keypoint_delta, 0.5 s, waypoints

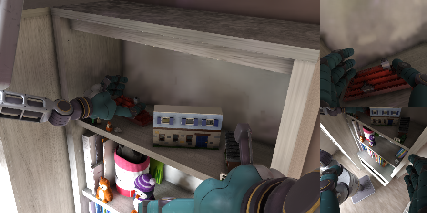R 105 417 440, -15 66 74, 99 7 14, 202, tips 0 -119 232, 37 116 235, 0 116 235, -37 116 235. L -117 538 1233, 65 12 75, 68 36 -64, 116, tips 0 73 232, 37 -70 235, 0 -71 235, -37 -71 235. Camera 639, 1 43 90, 100 -3 0

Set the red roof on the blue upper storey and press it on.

R500500500500500500500500501 L499504501495498505505503496t500495500i500505500m500505500r500505500
